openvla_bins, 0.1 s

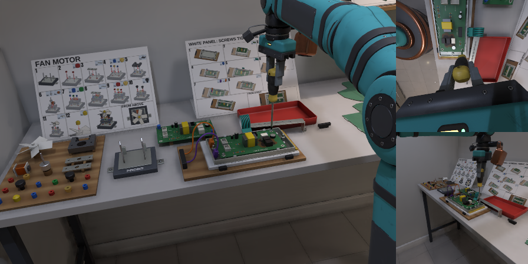R 224 -154 938, 5 87 48, -40 -43 81, 31. Camera 566, -8 -86 -50

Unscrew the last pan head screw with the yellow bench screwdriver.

128 128 128 125 92 107 1
